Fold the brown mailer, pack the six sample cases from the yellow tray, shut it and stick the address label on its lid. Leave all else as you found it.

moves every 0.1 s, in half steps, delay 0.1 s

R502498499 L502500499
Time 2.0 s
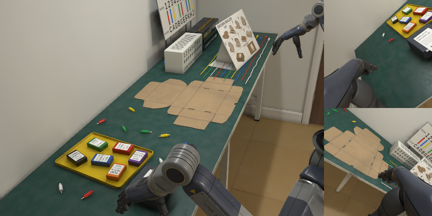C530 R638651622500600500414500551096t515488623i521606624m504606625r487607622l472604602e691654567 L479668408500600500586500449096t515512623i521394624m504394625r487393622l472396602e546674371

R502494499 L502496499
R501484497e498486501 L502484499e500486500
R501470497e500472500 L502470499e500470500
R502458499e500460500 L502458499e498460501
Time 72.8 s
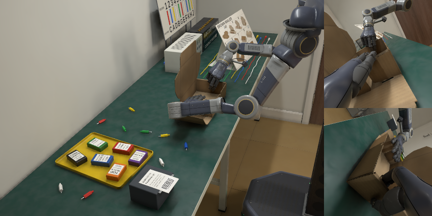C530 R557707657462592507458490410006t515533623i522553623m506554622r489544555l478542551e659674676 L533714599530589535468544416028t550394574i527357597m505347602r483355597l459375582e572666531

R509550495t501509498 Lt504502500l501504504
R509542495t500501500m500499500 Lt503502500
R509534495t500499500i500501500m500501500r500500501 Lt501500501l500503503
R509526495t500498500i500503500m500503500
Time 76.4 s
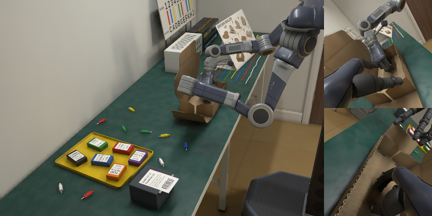C530 R550711637504600507454508411030t515523624i524567625m506569625r490540566l479539560e629661681 L532688594510594534477535409078t553481624i524389622m506385624r489454592l470452591e582670521

Lt476520497l504502481
Ri501509502 Lr500500496l501500494
Ri501510502 Lt497503499
hold
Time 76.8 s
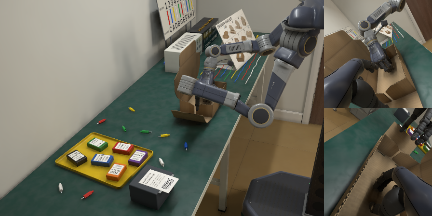C530 R550711637504600507455508411030t515523624i524568625m506570625r490540566l479539560e629661681 L532688594510594534477535409096t517512623i524394624m506393625r490459567l479461560e582670521

Rm500504501
Ri501511501 L498500492t499489501i500513501m500509500
L491500475498498501500t499488501i500517501m500512500
L483498457496498500500t500489501i500515501m500512500
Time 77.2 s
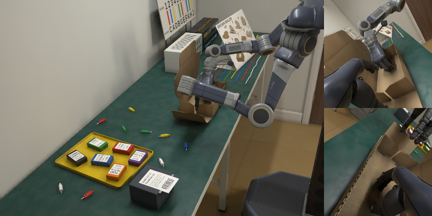C530 R550711637504600507455508411031t515523624i524569625m506570625r490540566l479539560e629661681 L531688592509594534477535409085t515503624i524406625m506401625r490460566l479461560e583670520

Ri501511502 L476498440494496501500t500489500i500512500m500512500
L471498427494496501500t500488500i500506500m500512500
Rm500503502 L467496415492496502500t500495500i500505500m500510500
Ri501512502 L464504410492494502500t500496500m500505500e489476467
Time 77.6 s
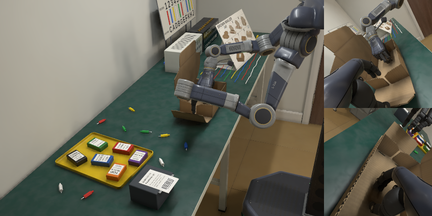C530 R550711637504600507455508411031t515523624i524569625m506571625r490540566l479539560e630661682 L526687579508595530479531407061t515491625i524417625m506414625r490460566l479461560e582668517

L465518412491494500500i500502500m500501500e492476468
L473538430494496501500t500492500i499504500m500502500r500500498l500499498
L484558463t500500499i500501500m500501500r500500499l500499500
Ri501513502 L495562487497500499500t500494499i500503500m500505499r500500499l500500499
